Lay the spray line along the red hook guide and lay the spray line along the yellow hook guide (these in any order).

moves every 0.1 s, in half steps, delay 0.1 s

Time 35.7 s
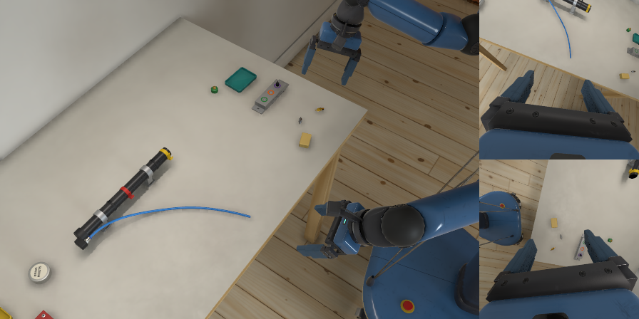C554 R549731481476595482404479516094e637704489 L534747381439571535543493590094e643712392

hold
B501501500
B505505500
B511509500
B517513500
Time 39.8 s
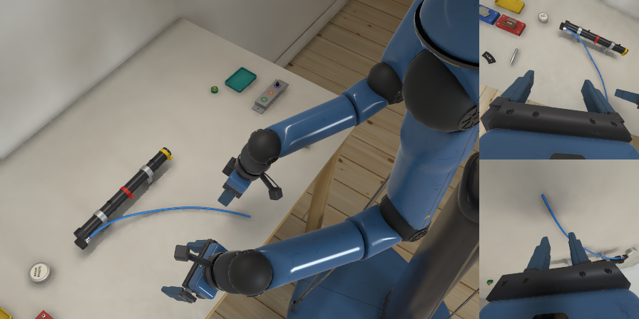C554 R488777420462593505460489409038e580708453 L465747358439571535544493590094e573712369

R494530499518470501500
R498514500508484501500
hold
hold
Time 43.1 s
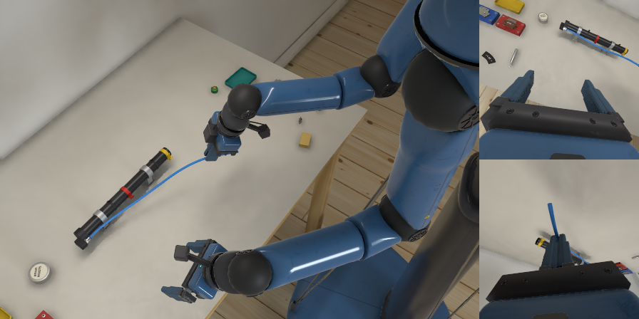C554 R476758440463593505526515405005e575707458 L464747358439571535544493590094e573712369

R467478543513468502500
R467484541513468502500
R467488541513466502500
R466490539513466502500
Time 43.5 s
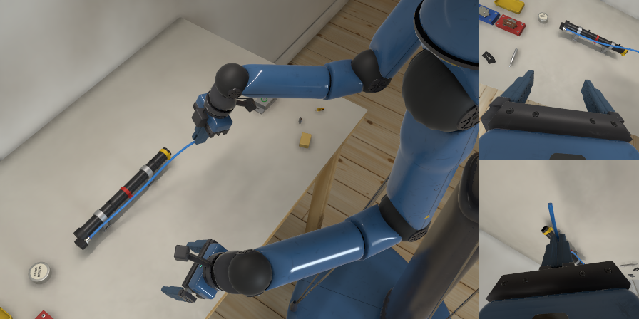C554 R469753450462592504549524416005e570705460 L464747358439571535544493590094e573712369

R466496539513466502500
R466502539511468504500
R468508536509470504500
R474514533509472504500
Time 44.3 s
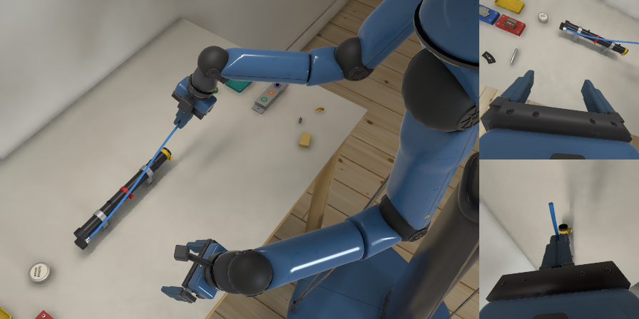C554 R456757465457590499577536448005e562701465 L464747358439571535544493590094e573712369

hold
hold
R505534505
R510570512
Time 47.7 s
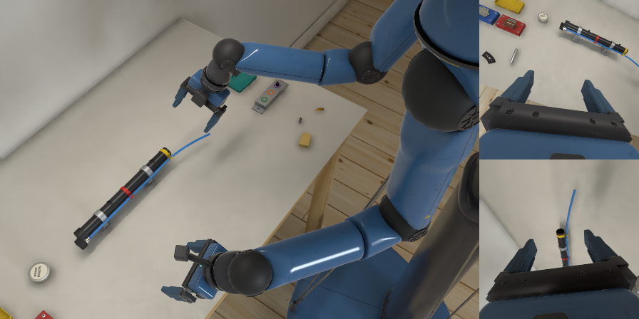C554 R465754468457590499577537448094e570705466 L464747358439571535544493590094e573712369

hold
hold
hold
hold
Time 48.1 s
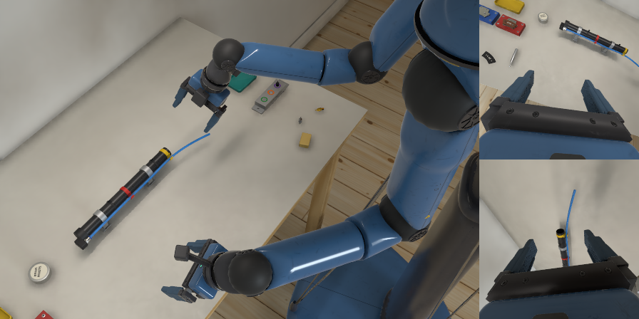C554 R465754468457590499577537448094e570705466 L465747358439571535544493590094e573712369

hold
hold
hold
hold
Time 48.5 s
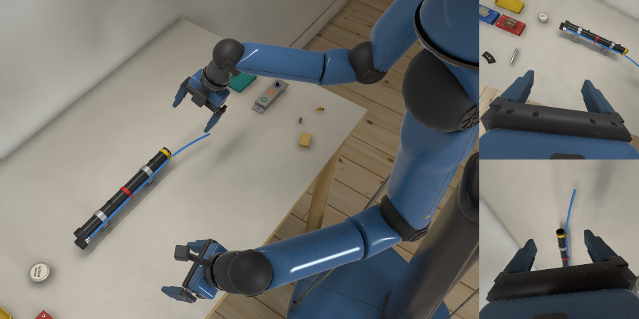C554 R465754468457590499577537448094e570705466 L464747358439571535544493590094e573712369

done
